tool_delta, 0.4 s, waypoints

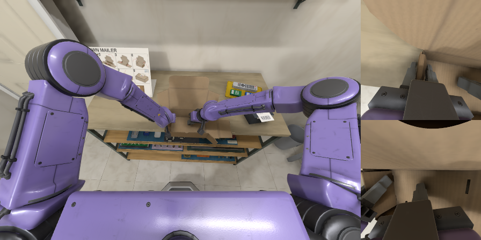R 55 627 385, -44 87 22, 90 42 11, 0. L -70 614 406, 3 85 53, 100 -1 -4, 28. Base. Head 0 57. Camera 1496, 0 84 54, 100 0 0

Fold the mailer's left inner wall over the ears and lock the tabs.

R497504509499499500501 L503497500501500501491 E501499
